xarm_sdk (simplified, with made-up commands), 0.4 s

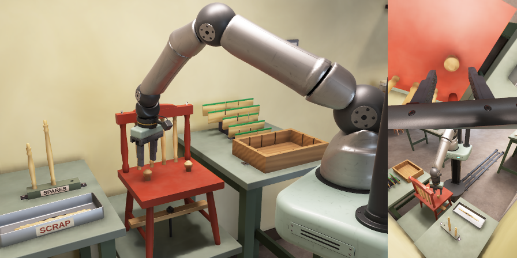R 660 102 120, 7 2 -100, -15 99 1, 50. Base. Camera -215 820 585, 65 -70 -30, -74 -68 -1
arm.set_servo_cartesian([659.7, 102.0, 120.4, 179.7, 4.1, -171.7])
arm.set_gripper_position(385)
base.move(0.0, 0.0, 0.0)

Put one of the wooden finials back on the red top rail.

arm.set_servo_cartesian([660.0, 101.5, 116.1, 179.7, 4.1, -171.6])
base.move(0.1, 0.0, 0.0)
